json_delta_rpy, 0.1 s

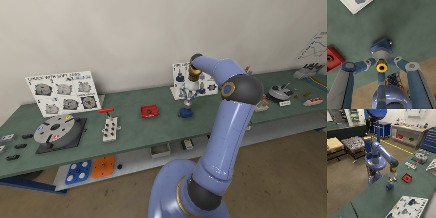R 562 -81 172, 1 0 -100, -79 -62 0, 33, tips 0 -25 147, 22 12 147, -21 12 147. Base. Head -5 47. Camera 19 144 666, 68 -6 -73, -9 -100 0

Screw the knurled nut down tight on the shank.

{"arm": {"rotation": {"roll": 0.0, "pitch": 0.0, "yaw": 1.0}, "grip": 0.25}}
